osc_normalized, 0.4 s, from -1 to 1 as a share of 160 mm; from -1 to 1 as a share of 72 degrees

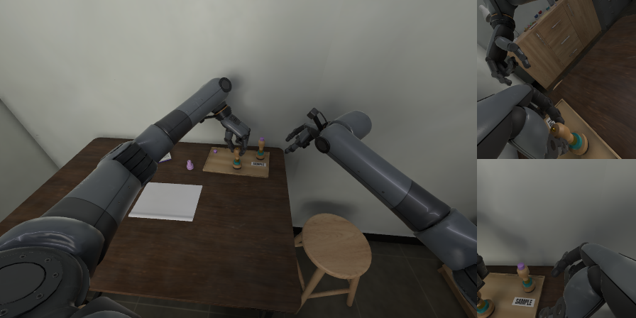R 699 52 141, -9 62 -78, 100 3 -9, 31, tips 17 13 124, 26 79 125, 6 44 75, -13 40 67. L 665 234 91, -1 1 -100, 0 100 1, 9, tips 16 -28 123, 25 -63 125, 6 -45 63, -14 -43 56. Base. Head 21 41. Camera 130 29 552, 70 26 -66, 35 -94 0

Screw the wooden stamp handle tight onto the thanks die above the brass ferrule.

[0.000, 0.000, 0.000, 0.000, 0.000, 0.000, 0.34, 0.000, 0.000, 0.000, 0.000, 0.000, 0.000, 0.000, 0.000, 0.000, 0.000, 0.000, 0.000, -0.012, 0.001, 0.003, 0.004, -0.001, 0.640, 1.00, 0.000, 0.000, 0.000, 0.000, 0.000, 0.000, 0.000, 0.000, 0.000, 0.000, 0.000, 0.000, 0.001, 0.000, 0.001, 0.000, 0.000]
